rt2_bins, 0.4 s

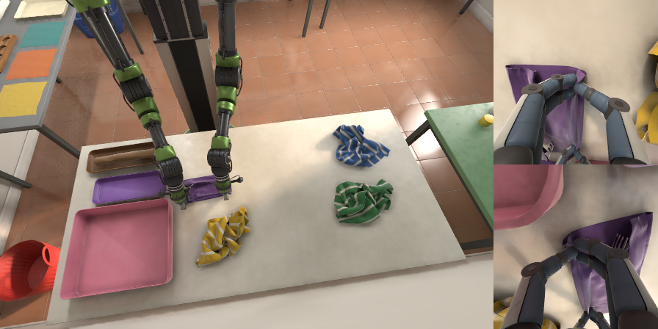R 593 -77 14, -4 0 -100, -100 0 4, 0, tips 0 -6 142, 12 7 144, -12 7 144. L 577 114 14, -3 0 -100, 100 0 -3, 0, tips 0 6 142, 12 -7 144, -12 -7 144. Base. Camera 960 175 1057, -44 5 -90, 14 99 -1

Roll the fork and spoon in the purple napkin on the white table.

0 128 128 128 128 132 128 255 128 129 128 128 127 128 128 127 128 128 128 128 128 133 128 255 128 126 128 128 129 127 128 129 127 128 128 128
